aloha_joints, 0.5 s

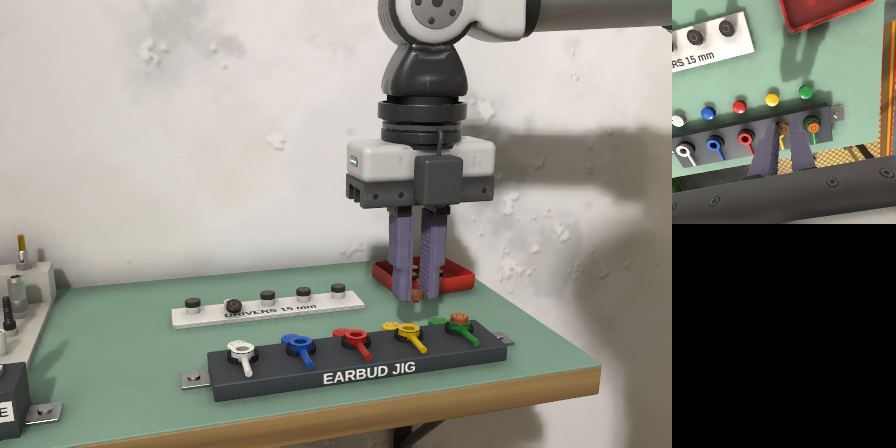R joints 60 104 -83 125 105 -87 79, 626 28 55, 0 0 -100, -24 -97 0, 14. Torso joints 515. Camera 224 342 240, 83 -49 -25, -51 -86 0
[1.053, 1.816, -1.457, 2.179, 1.839, -1.518, 1.379, 0.12, 0.515]

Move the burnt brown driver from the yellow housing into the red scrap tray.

[1.116, 1.782, -1.496, 1.947, 1.793, -1.554, 1.052, 0.09, 0.514]
